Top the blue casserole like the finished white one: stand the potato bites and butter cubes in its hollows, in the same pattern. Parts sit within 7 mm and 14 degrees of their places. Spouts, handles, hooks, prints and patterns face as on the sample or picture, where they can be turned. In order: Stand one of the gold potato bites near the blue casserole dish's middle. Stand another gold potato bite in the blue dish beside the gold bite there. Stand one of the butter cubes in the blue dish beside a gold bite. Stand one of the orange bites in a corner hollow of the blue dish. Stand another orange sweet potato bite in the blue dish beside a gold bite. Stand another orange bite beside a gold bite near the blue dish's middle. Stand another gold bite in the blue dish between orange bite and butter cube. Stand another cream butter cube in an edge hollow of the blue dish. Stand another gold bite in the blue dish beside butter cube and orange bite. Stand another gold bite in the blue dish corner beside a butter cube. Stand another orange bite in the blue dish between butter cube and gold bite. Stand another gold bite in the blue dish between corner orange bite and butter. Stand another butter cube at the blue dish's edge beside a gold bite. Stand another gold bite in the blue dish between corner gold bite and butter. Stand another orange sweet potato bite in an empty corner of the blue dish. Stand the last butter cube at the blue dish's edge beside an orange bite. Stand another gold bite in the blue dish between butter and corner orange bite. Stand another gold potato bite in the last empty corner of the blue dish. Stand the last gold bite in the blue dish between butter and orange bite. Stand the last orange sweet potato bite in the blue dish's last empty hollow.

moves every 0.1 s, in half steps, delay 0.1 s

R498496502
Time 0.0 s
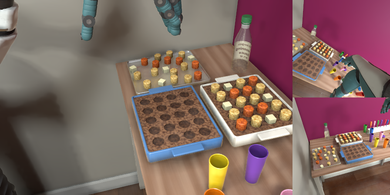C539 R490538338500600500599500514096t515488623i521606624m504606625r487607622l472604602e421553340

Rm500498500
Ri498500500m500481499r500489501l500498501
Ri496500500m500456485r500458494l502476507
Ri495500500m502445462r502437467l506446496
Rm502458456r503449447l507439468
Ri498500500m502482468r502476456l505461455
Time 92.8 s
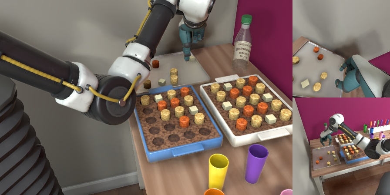C539 R524604437500600499497501600017t515525624i515569625m506543574r490540566l479539559e473578364

R522514565502472500500
R518520555500476500500
R512520536500482498500
R504518518500488498500
R499512504502494498500
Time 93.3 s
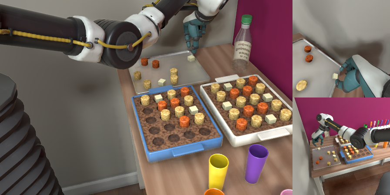C539 R529608451499600500476500597017t515525624i515569625m506543574r490540566l479539559e476562378

hold
hold
hold
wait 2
R497496497
hold
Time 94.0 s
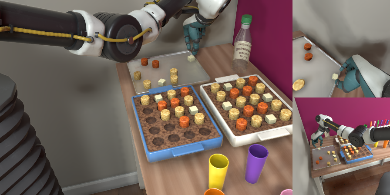C539 R529610452500600500473500596017t515525624i515569625m506543574r490540566l479539559e476561379

hold
hold
R495512497
R493526497498498500500
R493530497
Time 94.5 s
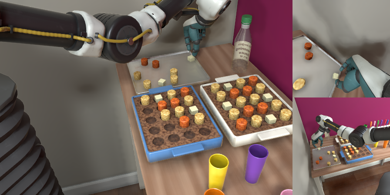C539 R528614451500600500473500596017t515525624i515569625m506543574r490540566l479539559e476561379

R496520501t501504500i500495500
R496514499t500510500i500489500
R496506499t500510500i500489500
Rt500501500i500498499
Rt501504499i501495498m500500498r500500498l500500499
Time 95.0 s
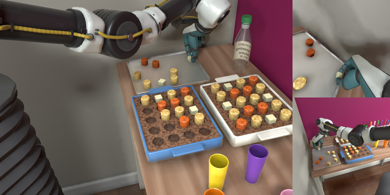C539 R528617452500600499472500596007t515531624i515562626m506544574r490540566l479539559e476559380

Rt501509497i501491496m500500497r500500497l501500497
Rt501510497i501491497
Rt501510497i502491497m500500497r500500497
R497488497m500500497r500500497l500500498
R497476497502500500500m500500497l500500498
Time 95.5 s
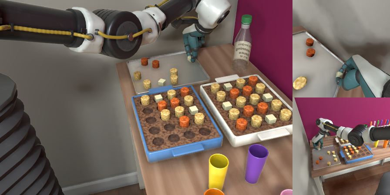C539 R528618451500600499472501596005t515532624i516561625m506544571r490540562l479539556e476559380

R497460495m500500497r500500497l500501498
R496444489
R494440471m500500497r500500497l500501498
R491452439
R488466415500498500500m500500497r499501498l500501498
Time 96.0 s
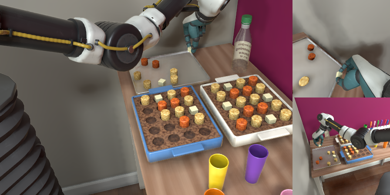C539 R528607447500600500472500596005t515532624i516561625m506544566r491540559l479540553e476564376

R488476398500496500500
R486482388
R485490383500496502500m500501498r500501499l500501499
R484492389
R487494409498496502500
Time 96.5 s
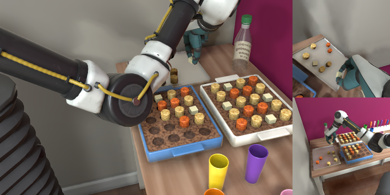C539 R525602420501600501470499595006t515532624i516561625m506545563r490541557l478542551e480577349

R490496433r500502499
R494498464
hold
R498496498
hold
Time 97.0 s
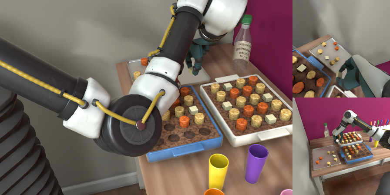C539 R524602409500600500468500595006t515532624i516561625m506545562r490543556l478542551e483577330

hold
hold
hold
R500498500
hold
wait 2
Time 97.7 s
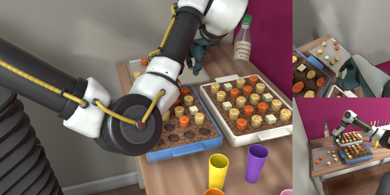C539 R524602409500600500469500595006t515532624i516561625m506545562r490543556l478542551e484576330

B498503496
B491512487
B483524475
B476534463
Rt502509498i500491498 B472542455
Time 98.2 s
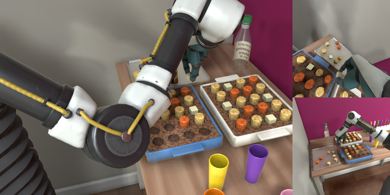C539 R517602398500600500475500597006t515532624i516561625m506545562r490543556l478542551e471577322

B469546451
B469545452
Rt501510497i502489497 B472540456
B477534463
B484524474
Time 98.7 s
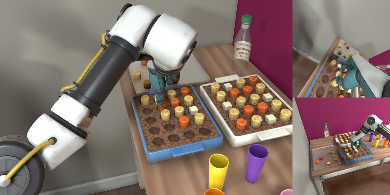C539 R496602375500600500491500600005t517533624i516561625m506545562r490543556l478542551e439576308

B492512487
hold
Rt499510497
hold
hold
